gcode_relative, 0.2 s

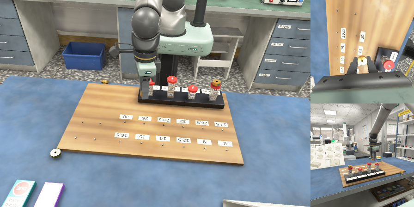R 594 -78 117, 4 0 -100, -97 -25 -4, 27. Base. Camera 1186 -27 579, -76 -2 -65, -6 100 5

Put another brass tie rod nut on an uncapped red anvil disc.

G91 G1 X-20.3 Y36.9 Z11.3 A-0.9 B-0.3 C15.7 S0.0
